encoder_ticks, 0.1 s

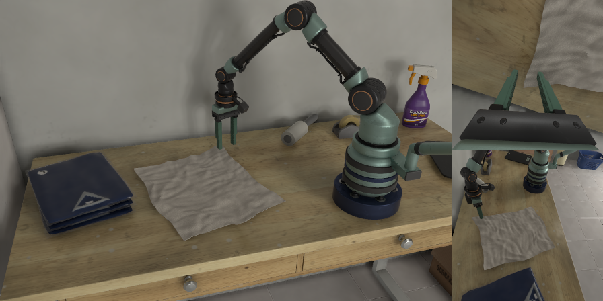R joints 48 44 92 45 21, 309 -345 33, 0 0 -100, 93 36 0, 42. Camera 587 870 718, -19 -85 -50, -97 23 -1
2596,2547,3092,2556,2284,42

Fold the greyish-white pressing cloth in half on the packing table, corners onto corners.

2597,2556,3086,2553,2318,42
